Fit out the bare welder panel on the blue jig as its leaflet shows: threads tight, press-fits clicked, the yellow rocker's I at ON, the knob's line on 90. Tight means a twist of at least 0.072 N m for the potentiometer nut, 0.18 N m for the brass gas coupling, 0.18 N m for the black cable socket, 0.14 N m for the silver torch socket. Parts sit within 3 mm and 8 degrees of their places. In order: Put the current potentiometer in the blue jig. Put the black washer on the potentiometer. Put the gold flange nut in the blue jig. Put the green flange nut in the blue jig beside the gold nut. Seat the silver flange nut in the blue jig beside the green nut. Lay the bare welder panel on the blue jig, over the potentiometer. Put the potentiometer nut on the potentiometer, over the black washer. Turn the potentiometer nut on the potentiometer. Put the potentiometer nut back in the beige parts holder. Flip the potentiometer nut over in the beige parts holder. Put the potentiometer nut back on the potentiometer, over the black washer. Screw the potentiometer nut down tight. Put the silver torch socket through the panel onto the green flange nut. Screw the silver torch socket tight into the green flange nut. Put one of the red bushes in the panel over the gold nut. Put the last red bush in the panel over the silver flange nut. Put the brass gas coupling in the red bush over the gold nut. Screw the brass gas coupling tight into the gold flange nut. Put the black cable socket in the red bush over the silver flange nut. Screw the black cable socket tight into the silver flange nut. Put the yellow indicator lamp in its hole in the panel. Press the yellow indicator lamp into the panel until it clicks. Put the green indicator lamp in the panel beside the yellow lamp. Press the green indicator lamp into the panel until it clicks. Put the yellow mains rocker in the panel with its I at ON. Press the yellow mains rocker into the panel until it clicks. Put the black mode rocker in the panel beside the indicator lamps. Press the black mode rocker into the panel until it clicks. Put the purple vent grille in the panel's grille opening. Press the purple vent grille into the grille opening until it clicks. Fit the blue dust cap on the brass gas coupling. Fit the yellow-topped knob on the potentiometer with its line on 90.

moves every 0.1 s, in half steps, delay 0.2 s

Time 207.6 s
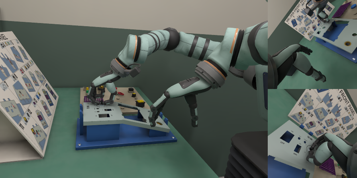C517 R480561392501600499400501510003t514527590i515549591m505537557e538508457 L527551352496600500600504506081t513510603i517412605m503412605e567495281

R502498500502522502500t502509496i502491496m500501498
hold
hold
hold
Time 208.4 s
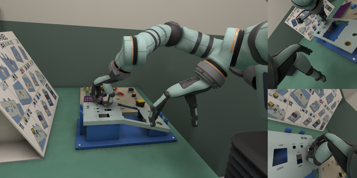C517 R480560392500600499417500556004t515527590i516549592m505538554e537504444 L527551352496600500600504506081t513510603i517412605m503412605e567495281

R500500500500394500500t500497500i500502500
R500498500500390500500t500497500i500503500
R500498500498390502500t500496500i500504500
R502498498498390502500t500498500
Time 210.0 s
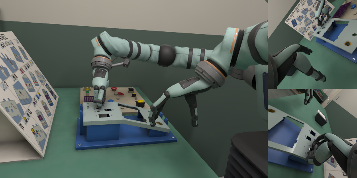C517 R479561391500600499493499400010t515524590i516556592m505537556e537526458 L527551352496600500600504506081t513510603i517412605m503412605e567494281

Rt500497500i500495500
Rt500499499i500499499
R504498499t501502498i501497498m500500499
Ri500499498m500500498
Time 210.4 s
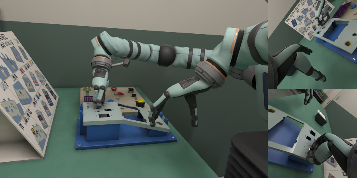C517 R479561391500600499493499400005t514526591i515551592m505536562e537526458 L527551352496600500600504506081t513510603i517412605m503412605e567494281

R502496502500508500500t500504499i500497499m500500497
R502496502502548500500
R502498502502588500500m500500498
R503498504500606500500t501503499m500500498e518454537
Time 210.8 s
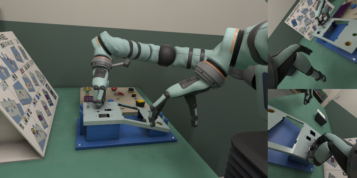C517 R479561391500600499491499400004t515526589i515550590m505536560e537526459 L527551352496600500600504506081t513510603i517412605m503412605e567495281

R503498504498610500500t501504499
R502498502498608500500t501505499i500496499
R504500499498610500500i501496499m500501499
R504500499500610502500t501506498i501495498m500501499
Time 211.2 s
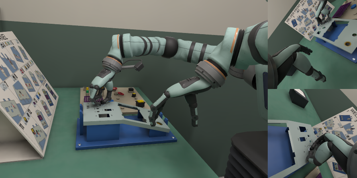C517 R479561392501600500426501433004t514527590i515549591m505536558e541517467 L527551352496600500600504506081t513510603i517412605m503412605e567494281

R502500502502610502500t502507498i501494498m500501498
R502500502502610500500t502507497i501493497e483464406
R504500499502604502500
R504498499502564502500t502509497i501492497m500500498
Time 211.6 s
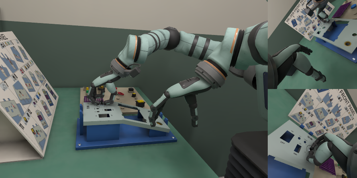C517 R480561392501600499400501499004t514527590i515550591m505537557e538508457 L527551352496600500600504506081t513510603i517412605m503412605e567494281

R504498499502522502500
R502498502t502510496i502491496
hold
Rt501507497i501493497m500500499
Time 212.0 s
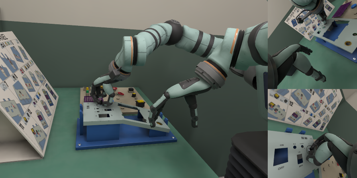C517 R480561392500600499417500556004t514527590i515549592m505537554e537503444 L527551351496600500600504506081t513510603i517412605m503412605e567494281

Rt500502499i500498499m500500499
R502500500500490500500t499500500i499501500m500500501
R502502500500452498500t500499500i500502500m500500501
R500502500500412498500t500497500i500503500
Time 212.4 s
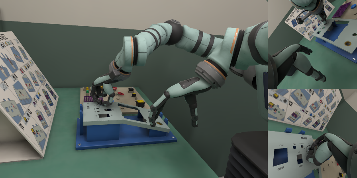C517 R480560392499600500417500556004t514527590i515549592m505537553e537502444 L527551352496600500600504506081t513510603i517412605m503412605e567494281

R500500502500394500500t500496500i500503500
R500498502500390502500t500496500i499503500
R500498500500390502500t500499500i499503501e514540560
R500498498498390500500i499503501
